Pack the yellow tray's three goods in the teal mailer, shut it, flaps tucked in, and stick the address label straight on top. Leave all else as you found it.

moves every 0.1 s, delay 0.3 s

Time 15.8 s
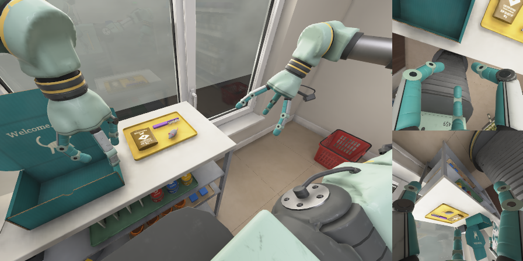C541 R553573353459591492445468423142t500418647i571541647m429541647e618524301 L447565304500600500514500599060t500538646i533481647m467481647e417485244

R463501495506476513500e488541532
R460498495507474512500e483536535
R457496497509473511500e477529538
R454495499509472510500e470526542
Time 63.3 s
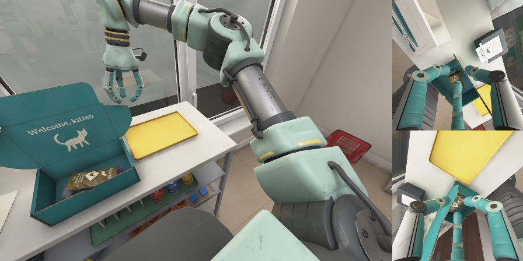C541 R442558356484598489557500418029t500476646i518511646m480511646e516516341 L374556305486598515444479580032t500524647i521488647m479488647e383506226

R497524497t500506500i495498500m504498501 L497524503t500495500i495503500m505503500
R498518497i496498500m504498500 L498519502t500495500i495503500m505503500
R499512498t500505500i496497500m504498500 L499512501t500495500i495503500m505503500
R500506498t500505500i495497500m505497500 Lt500495500i495503500m505503500
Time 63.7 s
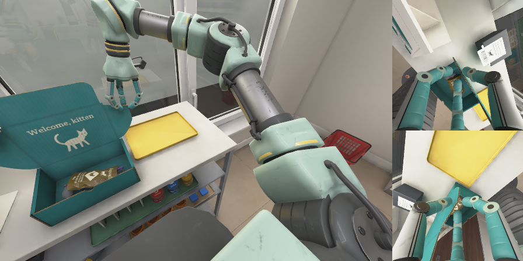C541 R440566355485598490557500418021t500481647i515509647m483510646e517521343 L373565306485598515444479580018t500517647i515491647m485491647e381510227

R500503498t500505500 L501502499t500495500i495503500m505503500
Rt500505500i495497500m504497500 L501500499t500495500i495503500m505503500
Rt500505500i495497500m505497500 Lt500500499i494503499m506503499
Rt500500499i495497500m505497500 Lt500495497i494504496m506504496
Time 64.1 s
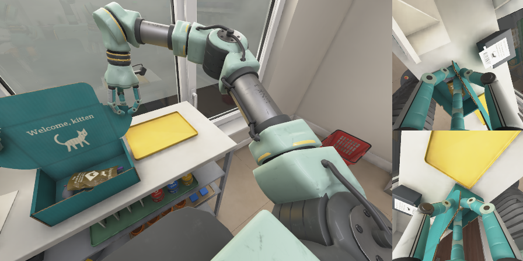C541 R440569354484598490557500418010t500488647i510506647m488507647e517523344 L372568307485598515444479580007t500512647i510494647m491494647e380512227

Rt500502499i497498498m502499499 Lt500487493i485509489m515509489
Rt500510495i488492492m510493493 Lt500479488i477514481m523514481
R502499497500504500500t500519490i480487485m518489486 L502499498499496499500t500478487i475515479m525515479
R503499494500511500500t500523486i476484479m524485480 L503498497499490498500i476515480
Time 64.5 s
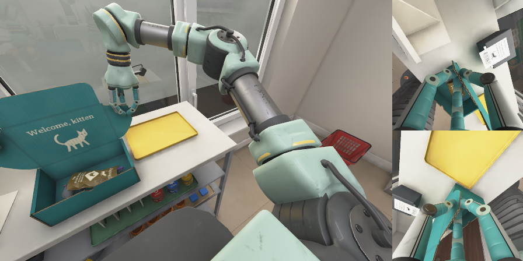C541 R439569354484598490557501418004t500489647i508505648m491505648e516523344 L372568307485598515444479580002t500512647i507496647m494496647e379512227

R505498491500519500500i477484480m522485482 L506498495499482496500
R505498488500525500500m522485482 L507498494499476494500
R505498486500529501500 L509498494500471493500
R504499483500532501500m521484483e507506504 L511498494500468492500
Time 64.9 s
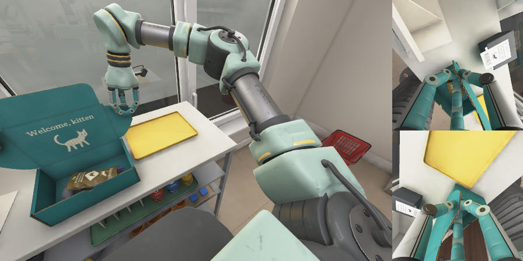C541 R440570353484598491549500413000t500492646i505504646m494505645e518523344 L373568306486598512436481574000t500510646i506496646m495495646e380512228

R502499481500535501500e503506503 L513498494501466492500
R500499480500537500500 L515498494502464491500
R498498478500538500500 L517498495503462490500
R496498477500539501500m519484484 L518498497505461490500
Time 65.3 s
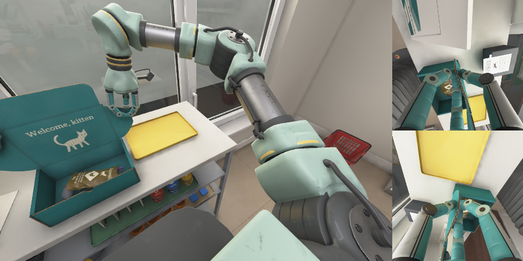C541 R442570349481598498516501401000t500491646i506503646m495505645e522525346 L375568304490599508413488548000t500510646i507498646m497495645e380512228

R493498477500539501500 L518498498505461492500
R492498479500539501500i478484481m523487482 L518498500505461494500m521516481
R490499481500539501500 L518498502503461497500
R489498482500538501500i480483482m523487481 L518499504502462498500
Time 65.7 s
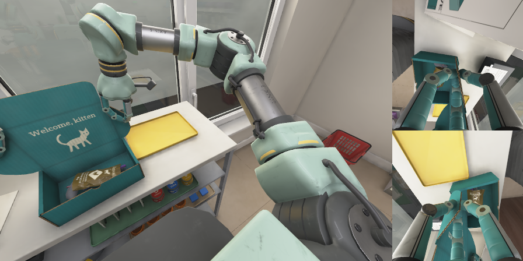C541 R441570343482598506471501404000t500491646i504504646m494503645e520524345 L380568303497599510400496505000t500510646i507498646m498495645e379514227

R488499484500536501500 L518499505502464500500
R489500484501533502500 L517500504503467501500
R491502483503530504500 L517501501506470502500e502498502
R494504481506526506500i480481482 L518504497510473504500
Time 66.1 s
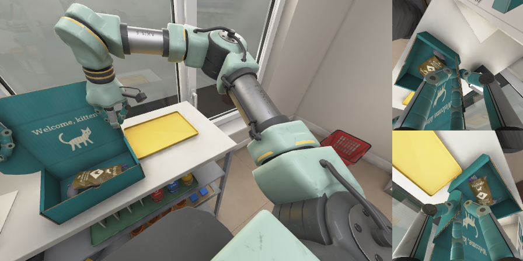C541 R438570338485598513437501422000t500491646i504505646m494503645e516523344 L385568304495599511406499467000t500510646i507498646m497495645e379514227

R499507481508520508500 L517506492514479506500
R504510481510511510500 L516509488516488508500
R508512482512505510500 L514511485517495510500
R510515483513501510500 L514513483517499511500
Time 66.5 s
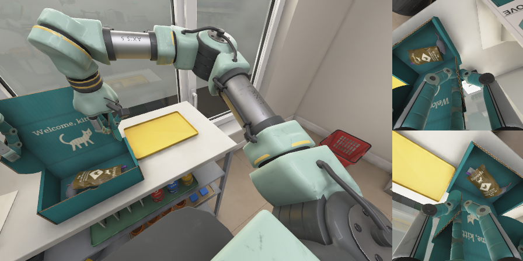C541 R435571333487597522414500448000t500491646i504505646m493503645e510523341 L390569304488598515422500437000t500510646i507498646m497495645e379513228

R510517484513499510500i482480482 L513515483517500511500
R510518485513499510500 L512517484517501511500
R509519487513499510500 L511517485517501511500
R508519488512499509500 L510517487516501511500
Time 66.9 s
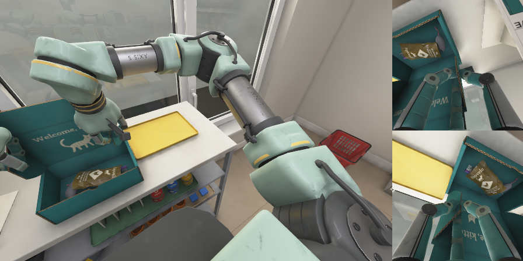C541 R438576328477590537411496455000t500491646i504505646m493503645e510525343 L394573299473590533427504432000t500510646i507498646m497495645e375516219

R507518490512497507500 L508517488514502510500
R508519491511495504500 L506518488511504510500
R507513495510493502500 L503512491507506509500
R507508498508492498500t499522486i483480482 L501507493502507508500e495511498
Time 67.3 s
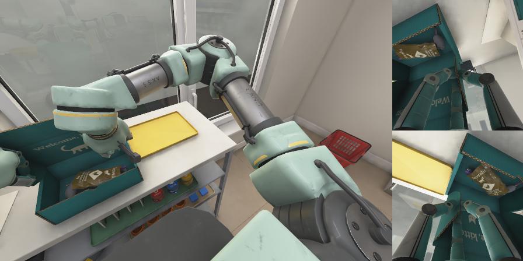C541 R440581324467580549412493453000t500491646i504504646m494503645e509527343 L397579296463579549426507433000t500509646i506498646m497495645e372520216

R506503501505492496500 L499502495499508507500e496509496
R505501502504492495500 L498500496497508506500
R504500502502494496500 L498499497497506505500
Rt499522486m521486482
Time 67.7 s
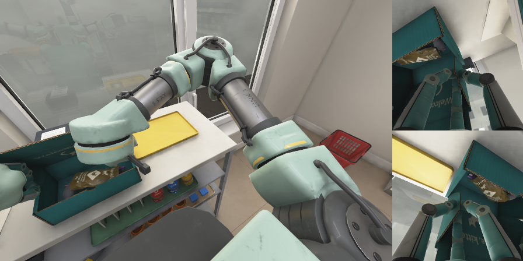C541 R442585323462575555416497446000t500491646i505504646m494503645e509527343 L398582294460572556421504439000t500509646i506497646m496495645e371522215

hold
hold
hold
R500499499500500500500t500512494i490491493m511492492
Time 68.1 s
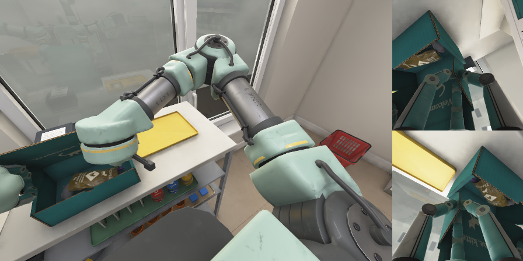C541 R443585324462575554419502441000t500491646i505504646m494504645e510526343 L397582293460572556417498444000t500509646i506496646m496496646e371523214

R499499499t500501500i499500500m501500500
R499499498t500498500i501501500m499501500
R499499498t500497500i502501500m498501500
R500498497499500500500t500497499i503501499m497501499
R502496495498500501500t500493499i508504499m493504500
R506490489495500503500t500483499i516508500m485508501
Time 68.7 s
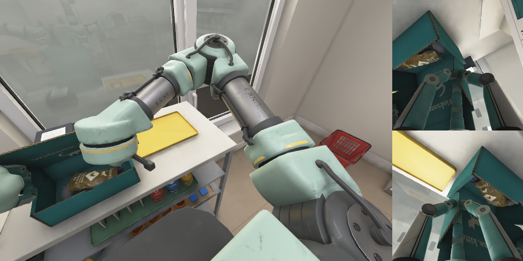C541 R443585324462575554419502441003t500488647i506505647m493505646e510526343 L397582293460572556417498444000t500509646i506497646m496496646e371523214

R511484483493500504500t500478499i522511501m479512502
R515479479491499506500t500473499i525514501m475514501
R516478480489499507500t500474500i525514500m474515500
R517481486488499508500t500480501i521512500m479512500
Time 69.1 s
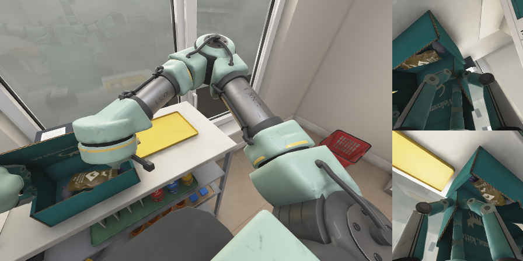C541 R443584322461576553419500441018t500480646i513508646m487508645e510526343 L397582293460572556417498444000t500509646i506497646m496496646e371523214

R517486495488499507500m486508500
R522491506488499507500t500495500m490506499
R527495514488499507500m493504500
R533497521488499508500m494503500
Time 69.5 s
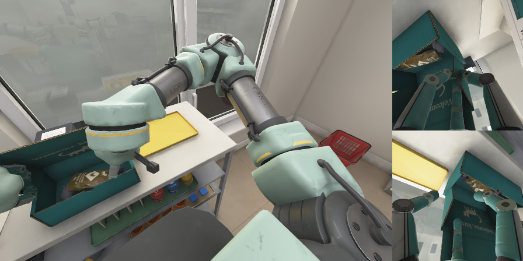C541 R448577315454579542421485441086t500447647i544525647m457525647e519527346 L397582293460572557417498444000t500509646i506497646m496496646e371523214

R536496523488496507500m496501500
R534487520494482498500m500499499
R529474513501467488500m503498500e555495496
R523457506507455481500e534469490
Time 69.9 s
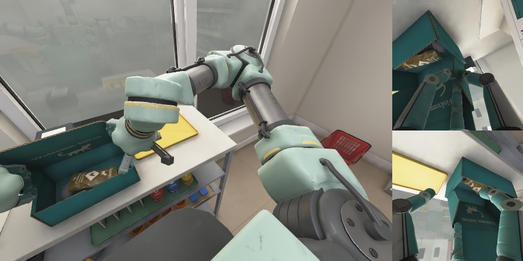C541 R455576319448580532423473443097t500444646i548528647m449530647e533534351 L397582293460572556417498444000t500509646i506497646m496496646e371523214

R519445500508450478500e514450485
R513445495509448477500e498447485
R508452493509448477500e482449485
R498463489509450478500e467454485
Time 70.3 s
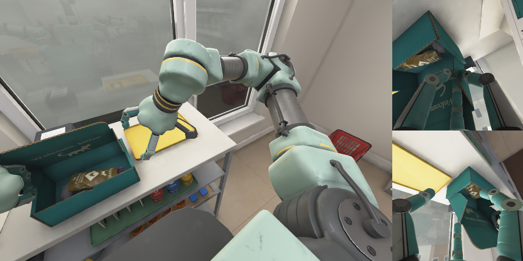C541 R466567324451586512445480419096t500444646i548528647m451528647e554531350 L397582293459572556417498444000t500509646i506497646m496496646e370523213

R489471486509452479500
R480478481508453480500
R474482478508454480500
R470488476507460483500
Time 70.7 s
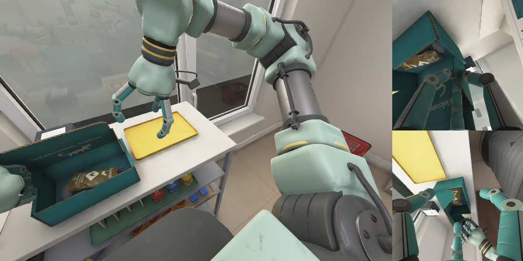C541 R469553322469595499490496401096t500444646i548528647m451528647e549518346 L397582293459572556417498444000t500509646i506497646m496496646e371523214

R466492475506468486500
R460497471504480492500
R452499467503489496500
R448501465
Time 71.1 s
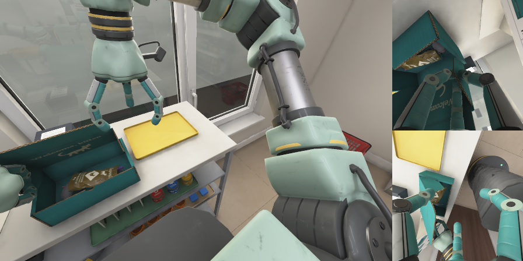C541 R461547315494600498545501411096t500444646i548528647m451528647e526503336 L397582293459572556417498444000t500509646i506496646m496496646e371522214

R447501464
R455502469
R466502476
R478503484
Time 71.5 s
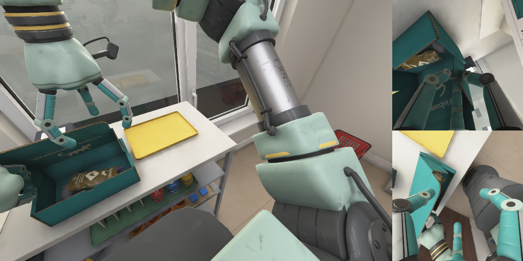C541 R445547304500600501557501418096t500444646i548528647m451528647e507500327 L397582293459572556417498444000t500509646i506496646m496496646e371522214

R487504489
R494509493
R499513496
R501514498
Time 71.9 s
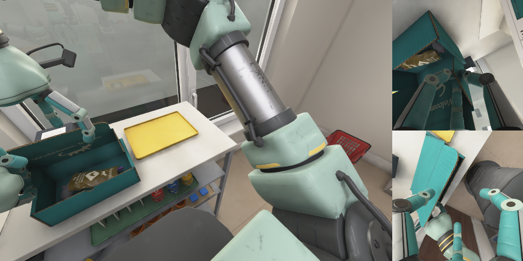C541 R434548296500600501557501418096t500444646i548528647m451528647e497500321 L397582293460572556417498444000t500509646i506496646m496496646e371522214

R502511499
R502507500
hold
hold
